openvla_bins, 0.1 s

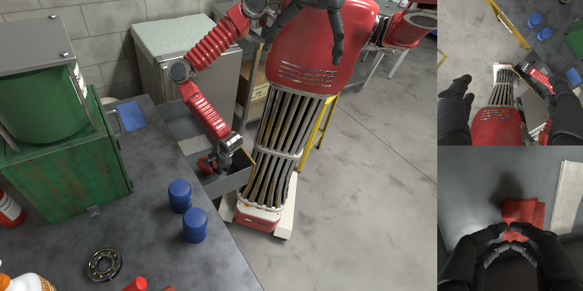R -9 90 1148, -22 41 88, -44 -85 29, 1, tips 18 -11 144, 18 6 142, -18 7 142, -18 -7 143. L 181 -212 557, -7 66 75, -96 -25 13, 126, tips 18 74 147, 18 -74 147, -18 -74 147, -18 74 147. Camera 1654, 7 -66 -75

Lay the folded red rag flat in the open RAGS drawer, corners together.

126 121 125 117 131 124 42 128 128 128 128 129 128 128 128 128 128 128 128 128 128 128 128 128 128 255 128 128 128 128 128 128 128 128 128 128 128 128
